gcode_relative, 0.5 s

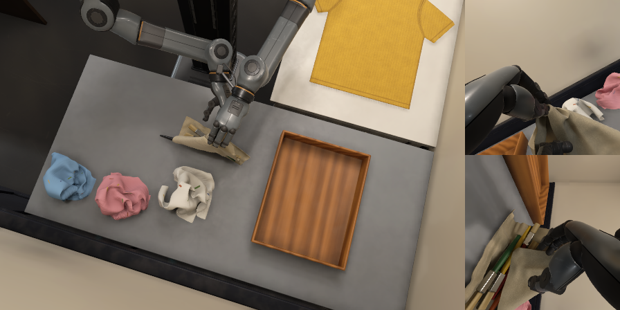R 388 197 119, 74 -31 -60, 47 88 13, 52, tips 17 12 123, 27 81 125, 6 81 125, -16 82 121. L 454 224 209, 60 -20 -77, -79 0 -62, 0, tips 16 -40 125, 24 -54 126, 6 -52 127, -13 -47 121. Base. Camera 670 349 1165, -19 -6 -98, -30 95 0

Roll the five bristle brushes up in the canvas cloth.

T1 G91 G1 X3.8 Y23.0 Z-1.4 A-8.8 B-2.0 C2.6 S52.5
